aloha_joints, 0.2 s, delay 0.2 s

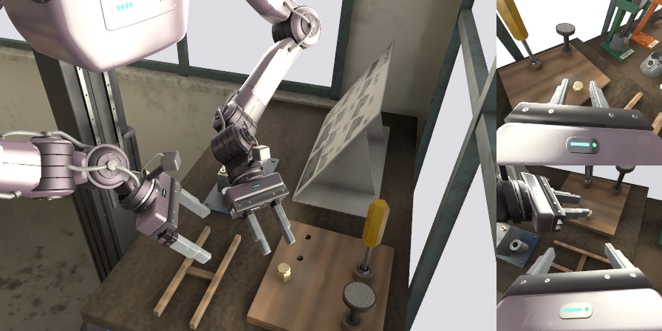R joints 45 71 -110 132 14 -34 -128, 329 -112 937, 52 44 -73, 64 -77 0, 98. L joints 38 32 -106 102 42 -43 -133, 436 -32 906, 76 -39 -52, -45 -89 0, 41. Torso joints 859. Base. Camera 688 -482 1463, -46 66 -60, 82 57 0
[0.659, 0.552, -1.847, 1.788, 0.730, -0.745, -2.318, 0.37, 0.787, 1.241, -1.929, 2.310, 0.251, -0.593, -2.238, 0.89, 0.859, 0.000, 0.000, 0.000]

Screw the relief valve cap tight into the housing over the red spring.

[0.647, 0.503, -1.835, 1.698, 0.713, -0.718, -2.288, 0.37, 0.787, 1.241, -1.929, 2.310, 0.252, -0.592, -2.239, 0.89, 0.859, 0.000, 0.000, 0.000]
